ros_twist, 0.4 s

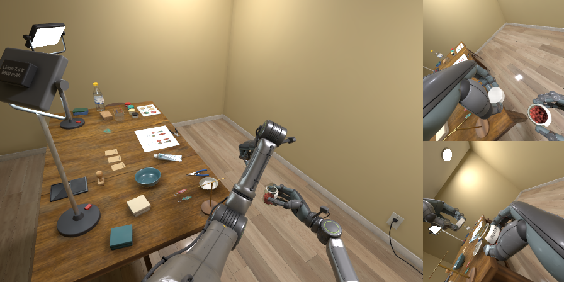R 768 92 76, 0 100 0, 100 0 0, 48, tips 17 23 148, 24 88 149, 5 88 149, -15 88 145, -33 85 130. L 793 191 180, -3 -3 -100, -84 -54 4, 38, tips 18 -26 148, 28 -82 149, 7 -83 149, -12 -51 66, -26 -50 61. Camera 21 190 747, 83 20 -52, 27 -96 6

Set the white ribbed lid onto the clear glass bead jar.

right_twist: {linear: {x: 0.000, y: -0.001, z: 0.000}, angular: {x: 0.00, y: 0.00, z: 0.00}}
right_gripper: {position: 0.033}
right_thumb: {thumb_x: 0.000, thumb_y: 0.000, thumb_z: 0.000}
right_index: {index_x: 0.000, index_y: 0.000, index_z: 0.000}
right_middle: {middle_x: 0.000, middle_y: 0.000, middle_z: 0.000}
right_ring: {ring_x: 0.000, ring_y: 0.000, ring_z: 0.000}
right_little: {little_x: 0.000, little_y: 0.000, little_z: 0.000}
left_twist: {linear: {x: -0.039, y: -0.152, z: -0.051}, angular: {x: -0.01, y: 0.02, z: 0.23}}
left_gripper: {position: 0.023}
left_thumb: {thumb_x: 0.000, thumb_y: 0.000, thumb_z: 0.000}
left_index: {index_x: 0.000, index_y: 0.000, index_z: 0.000}
left_middle: {middle_x: 0.000, middle_y: 0.000, middle_z: 0.000}
left_ring: {ring_x: 0.000, ring_y: 0.000, ring_z: 0.000}
left_little: {little_x: 0.000, little_y: 0.000, little_z: 0.000}
